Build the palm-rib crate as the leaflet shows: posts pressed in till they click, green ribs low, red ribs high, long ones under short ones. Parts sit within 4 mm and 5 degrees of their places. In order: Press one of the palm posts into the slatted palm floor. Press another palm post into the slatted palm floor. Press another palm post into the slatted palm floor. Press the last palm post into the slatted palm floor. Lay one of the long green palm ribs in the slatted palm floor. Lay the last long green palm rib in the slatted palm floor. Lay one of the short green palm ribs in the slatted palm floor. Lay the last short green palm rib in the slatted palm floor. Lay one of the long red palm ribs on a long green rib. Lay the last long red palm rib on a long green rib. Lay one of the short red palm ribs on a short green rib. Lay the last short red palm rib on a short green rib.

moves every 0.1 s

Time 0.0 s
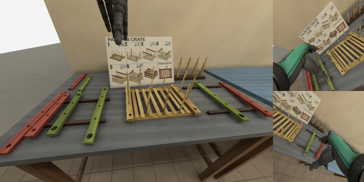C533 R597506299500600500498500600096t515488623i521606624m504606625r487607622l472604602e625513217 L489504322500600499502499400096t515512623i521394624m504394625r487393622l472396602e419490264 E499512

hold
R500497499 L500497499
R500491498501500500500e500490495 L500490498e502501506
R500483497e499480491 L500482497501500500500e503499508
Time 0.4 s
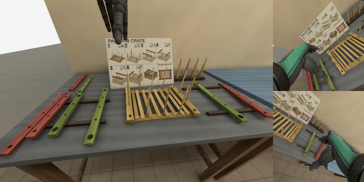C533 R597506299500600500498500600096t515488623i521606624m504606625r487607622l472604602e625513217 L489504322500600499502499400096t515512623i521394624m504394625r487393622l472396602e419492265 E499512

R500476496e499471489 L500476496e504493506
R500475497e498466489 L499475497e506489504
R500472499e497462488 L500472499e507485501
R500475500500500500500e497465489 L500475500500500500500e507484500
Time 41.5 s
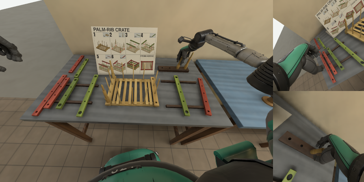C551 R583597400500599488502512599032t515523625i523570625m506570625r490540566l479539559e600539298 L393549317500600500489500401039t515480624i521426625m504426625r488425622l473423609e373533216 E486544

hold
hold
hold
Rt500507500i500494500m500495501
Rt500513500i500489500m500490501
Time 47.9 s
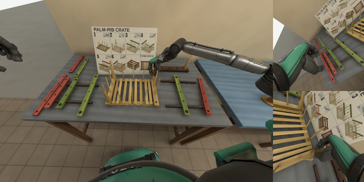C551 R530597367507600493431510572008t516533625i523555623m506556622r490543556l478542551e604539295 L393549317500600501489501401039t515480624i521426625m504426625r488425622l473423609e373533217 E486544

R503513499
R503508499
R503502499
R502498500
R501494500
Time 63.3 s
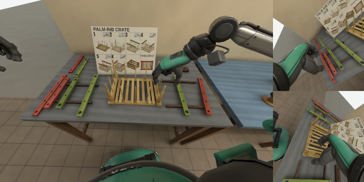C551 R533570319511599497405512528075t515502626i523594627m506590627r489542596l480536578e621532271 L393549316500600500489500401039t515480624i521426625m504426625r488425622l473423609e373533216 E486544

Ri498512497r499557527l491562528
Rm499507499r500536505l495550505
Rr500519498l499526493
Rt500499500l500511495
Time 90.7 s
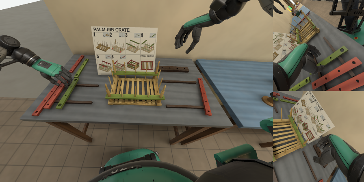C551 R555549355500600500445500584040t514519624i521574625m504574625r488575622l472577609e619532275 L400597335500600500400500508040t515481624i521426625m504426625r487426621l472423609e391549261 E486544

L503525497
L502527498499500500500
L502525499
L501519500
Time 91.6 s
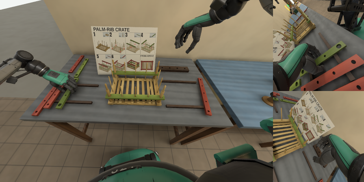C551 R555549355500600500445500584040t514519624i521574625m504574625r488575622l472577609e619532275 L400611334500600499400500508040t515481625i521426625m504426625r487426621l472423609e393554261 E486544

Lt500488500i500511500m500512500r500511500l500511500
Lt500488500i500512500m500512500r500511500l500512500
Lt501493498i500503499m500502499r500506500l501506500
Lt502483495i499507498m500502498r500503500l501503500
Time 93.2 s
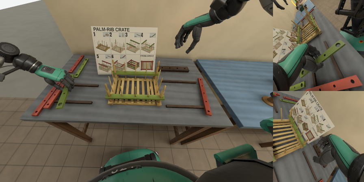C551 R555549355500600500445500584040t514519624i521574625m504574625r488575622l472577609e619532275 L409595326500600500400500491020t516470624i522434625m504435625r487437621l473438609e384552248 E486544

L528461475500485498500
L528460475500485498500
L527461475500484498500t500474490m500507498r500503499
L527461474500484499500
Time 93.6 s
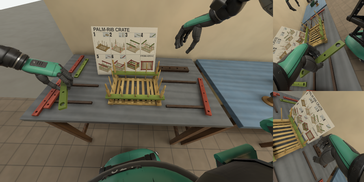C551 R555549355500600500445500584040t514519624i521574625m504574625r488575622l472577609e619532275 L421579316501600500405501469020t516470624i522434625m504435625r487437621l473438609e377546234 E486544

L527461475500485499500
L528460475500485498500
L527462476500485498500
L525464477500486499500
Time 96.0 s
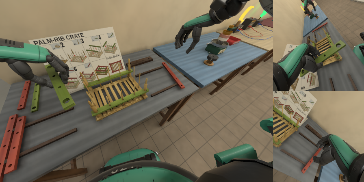C551 R555549355500600500445500584040t514519624i521574625m504574625r488575622l472577609e619532275 L438554300503600502421503439020t515470624i522434625m504435625r488436622l473438609e373536222 E486544

B511532431
B509529438
B507525447
B506520457
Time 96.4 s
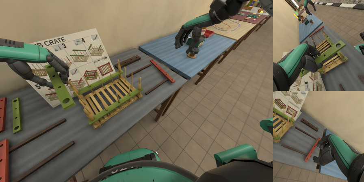C551 R555549355500600500445500584040t514519624i521574625m504574625r488575622l472577609e619532275 L438554300503600501421503439020t515470624i522434625m504435625r488436622l473438609e374536222 E486544

B505515467
B503510479
B501505491
hold
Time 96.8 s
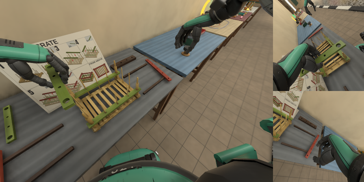C551 R555549355500600500445500584040t514519624i521574625m504574625r488575622l472577609e619532275 L438554300503600501421503439020t515470624i522434625m504435625r488436622l473438609e374536221 E486544

Lt501475491r500505498
hold
hold
hold
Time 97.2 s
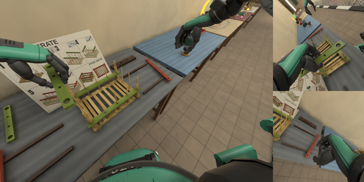C551 R555549355500600500445500584040t514519624i521574625m504574625r488575622l472577609e619532275 L438554300503600502421503439020t515470624i522434625m504435625r487437621l473438609e373536222 E486544

hold
hold
hold
L500509500
L500519500
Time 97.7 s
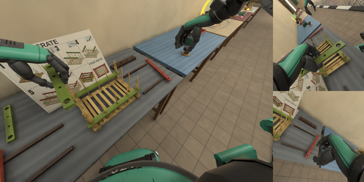C551 R555549355500600500445500584040t514519624i521574625m504574625r488575622l472577609e619532275 L438555300503600502421503439020t515470624i522434625m504435625r487437621l473438609e373536221 E486544

L500528499
L500531499
L500526500
L500518500
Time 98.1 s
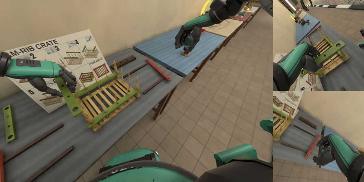C551 R555549355500600500445500584040t514519624i521574625m504574625r488575622l472577609e619532275 L438567300503600501421503439020t515470624i522434625m504435625r487437621l473438609e373537217 E486544

L500511500
L500506500
hold
hold
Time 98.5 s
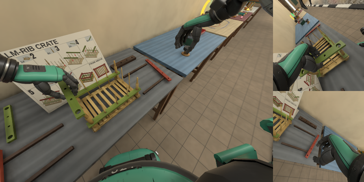C551 R555549355500600500445500584040t514519624i521574625m504574625r488575622l472577609e619532275 L438570300503600502421503439020t515470624i522434625m504435625r487437621l473438609e373537217 E486544

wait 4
L501499500
hold
hold
L500500500
L500500500500500501500
L501499501498498502500
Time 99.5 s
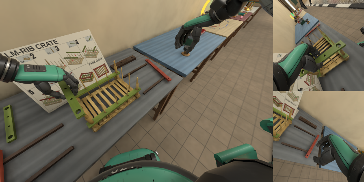C551 R555549355500600500445500584040t514519624i521574625m504574625r488575622l472577609e619532275 L438570300502600501421502439020t515470624i522434625m504435625r487437621l473438609e373537217 E486544

L502500502496496503500
L501507502496497502500
L500514500
L500518499
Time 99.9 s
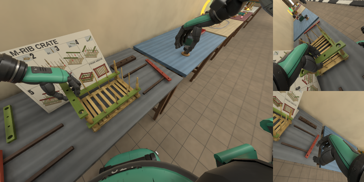C551 R555549355500600500445500584040t514519624i521574625m504574625r488575622l472577609e619532275 L439574301500600497423498436020t515470624i522434625m504435625r487437621l473438609e373539220 E486544

L500517499
L500511500
hold
hold
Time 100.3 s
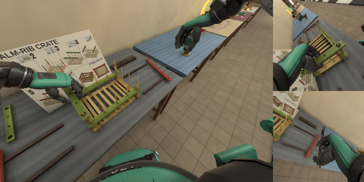C551 R555549355500600500445500584040t514519624i521574625m504574625r488575622l472577609e619532275 L439578301500600497423498436020t515470624i522434625m504435625r487437621l473438609e373540219 E486544

hold
L500507499
L500515499
L500520500
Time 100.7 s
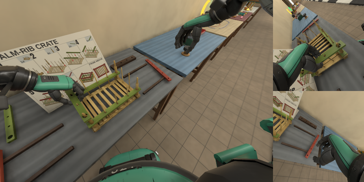C551 R555549355500600500445500584040t514519624i521574625m504574625r488575622l472577609e619532275 L439583300500600497423498436020t515470624i522434625m504435625r487437621l473438609e373540219 E486544

L500521500
L500522500
L500521500
L500518500
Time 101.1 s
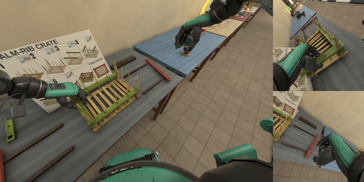C551 R555549355500600500445500584040t514519624i521574625m504574625r488575622l472577609e619532275 L439591301500600497423498436020t515470624i522434625m504435625r487437621l473438609e374542218 E486544

L500515499
L500510500
L500505500
hold
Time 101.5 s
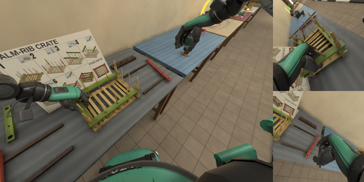C551 R555549355500600500445500584040t514519624i521574625m504574625r488575622l472577609e619532275 L439595300500600497423498436020t515470624i522434625m504435625r487437621l473438609e374543218 E486544

hold
hold
Lt500487497i499508498m501504499r500502499
L500499500t499500500i500501500m500501500r500501500
L500498500t500501500i500499500m500499500r500499500l500499500
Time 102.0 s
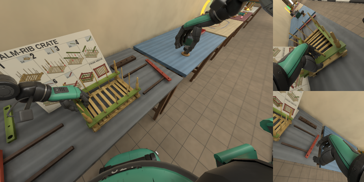C551 R555549355500600500445500584040t514519624i521574625m504574625r488575622l472577609e619532275 L439595300500600497423498436023t515472625i521434626m504435626r487436621l473438609e374543218 E486544

L500496500t500501500i500498500m500498500r500498500l500498500
L500487499i500497500m500497500r500497500l500497500
L500476499t500502500i500497500m500497500r500497500l500496500
L500464500t500508500i500492500m500492500r500491500l500489500
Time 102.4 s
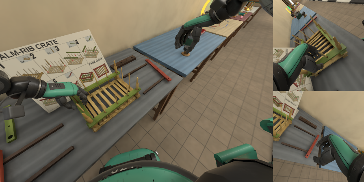C551 R555549355500600500445500584040t514519624i521574625m504574625r488575622l472577609e619532275 L439588300500600497423498436028t515474625i522430626m504431626r487433621l473433609e374542218 E486544

L497456499i500495500l500489500
L488453498
L477458497
L464475495500500500500l500499500
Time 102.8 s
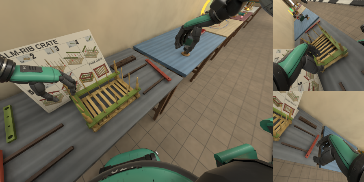C551 R555549355500600500445500584040t514519624i521574625m504574625r488575622l472577609e619532275 L434572300499600498423498436040t515481625i522426626m504425626r487426621l473424609e373537216 E486544

L453493494
L448507493
L448512493
L449515494500499500500
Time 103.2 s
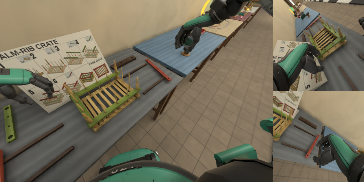C551 R555549355500600500445500584040t514519624i521574625m504574625r488575622l472577609e619532275 L410573297500600498423499436041t515481625i522426626m504425626r487426621l473423609e374530204 E486544

L449515494
L449515494
L449515493501500501500
L450515493
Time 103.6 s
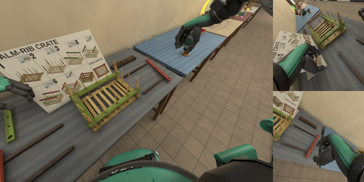C551 R555549355500600500445500584040t514519624i521574625m504574625r488575622l472577609e619532275 L389579294500600499423499436041t515481625i522426626m504425626r487426621l473423609e375526199 E486544

L449515493
L449514494
L450515494500499500500
L450515494
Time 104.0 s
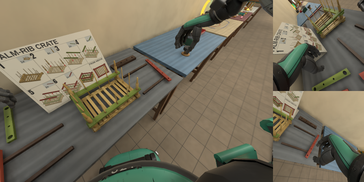C551 R555549355500600500445500584040t514519624i521574625m504574625r488575622l472577609e619532275 L370585292500600499424500435041t515481625i522426626m504425626r487426621l473423609e375528201 E486544

L451515494
L455518494
L463522495
L477522497
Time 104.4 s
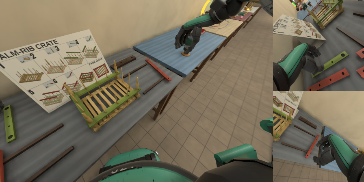C551 R555549355500600500445500584040t514519624i521574625m504574625r488575622l472577609e619532275 L350594289501600500424500435041t515481625i522426626m504425626r487426621l473423609e374534207 E486544

L490518499
L498512500
L500506500
L500502500
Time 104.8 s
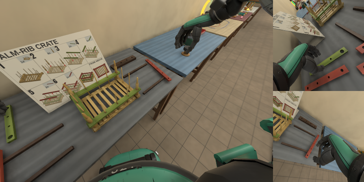C551 R555549355500600500445500584040t514519624i521574625m504574625r488575622l472577609e619532275 L348598289500600499424500435041t515481625i522426626m504425626r487426621l473423609e373536209 E486544

L500501500
hold
hold
hold
L501509500
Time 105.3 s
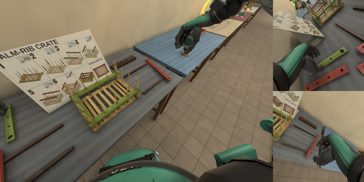C551 R555549355500600500445500584040t514519624i521574625m504574625r488575622l472577609e619532275 L348599289500600499424499435041t515481625i522426626m504425626r487426621l473423609e373536209 E486544

L502519500
L502526500
L501527501
L500525501
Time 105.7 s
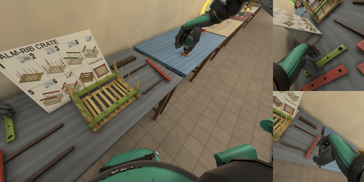C551 R555549355500600500445500584040t514519624i521574625m504574625r488575622l472577609e619532275 L349607289500600499424499435041t515481625i522426626m504425626r487426621l473423609e373539211 E486544

L500519500
L500510499
hold
L500503499500500500500i499500500
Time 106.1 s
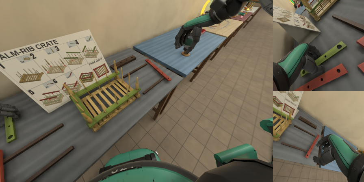C551 R555549356500600500445500584040t514519624i521574625m504574625r488575622l472577609e619532275 L349613289500600500424500435041t515481625i521426626m504425626r487426621l473423609e373541212 E486544

Lt500499500
Lt500496500i500503500m500503500r500502500l500502500
Lt501490500i500509500m500509500r500508500l500507500
Lt501487500i500513500m500513500r500512500l500511500
L500503500t501492498i500505499m500502499r500506500l500506500
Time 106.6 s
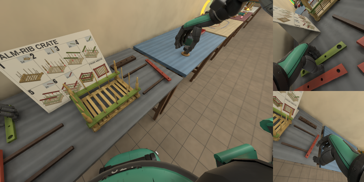C551 R555549356500600500445500584040t514519624i521574625m504574625r488575622l472577609e619532275 L349613289500600500424500435028t515476625i521433626m504434626r487433621l472430609e373541212 E486544

Lt502480494i500510497m500505498r500505500l500506500
Lt503470490i499514495m500507497r500505500l500506500
Lt503472490i499516495r501504499
Lr501505498
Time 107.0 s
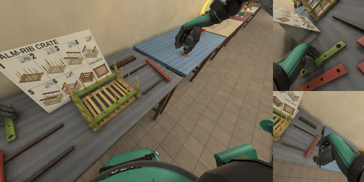C551 R555549355500600500445500584040t514519624i521574625m504574625r488575622l472577609e619532275 L349613289500600500424500435020t515471624i521435625m504436625r487437622l472438610e373541212 E486544

Lt502473490r501505498
Lr500504499
hold
L500500500
L500490500
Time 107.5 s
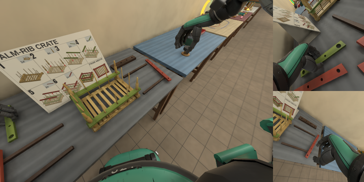C551 R555549355500600500445500584040t514519624i521574625m504574625r488575622l472577609e619532275 L349613289500600500424500435020t516471624i521435625m504436625r487437622l472439609e373541212 E486544

L500476500
L500459500
L500449499
L501444499
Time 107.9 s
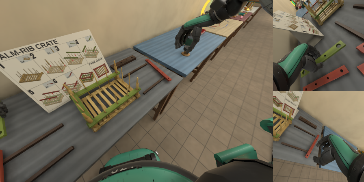C551 R555549355500600500445500584040t514519624i521574625m504574625r488575622l472577609e619532275 L349601289500600500424500435020t516471624i521435625m504436625r487437622l472439609e373536209 E486544

L501443499
L500443500t501474490m501508497r501505498
L500443500
L500443500
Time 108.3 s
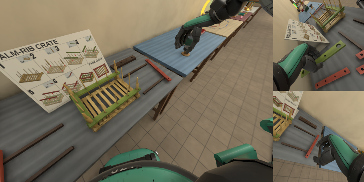C551 R555549355500600500445500584040t514519624i521574625m504574625r488575622l472577609e619532275 L349574289500600500424500435020t516471624i521435625m504436625r487437621l472439609e373533207 E486544

L500443500
L500443499
L501444500
L504445501e500496526
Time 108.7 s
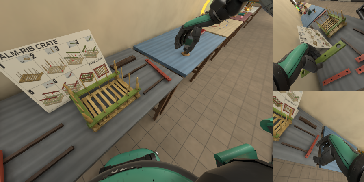C551 R555549355500600500445500584040t514519624i521574625m504574625r488575622l472577609e619532275 L349553289500600500424500435020t516471624i521435625m504436625r487438621l472439609e373533215 E486544

L510448504
L522459509t500474491
L534475514
L540491517
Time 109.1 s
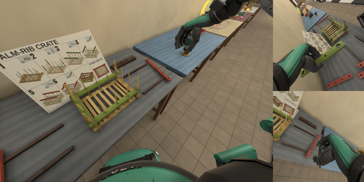C551 R555549356500600500445500584040t514519624i521574625m504574625r488575622l472577609e619532275 L355534292500600500424500435020t516471624i521435625m504436625r487438621l472439609e373531223 E486544

L542503518
L542510517
L542512517
L542513517501500499500
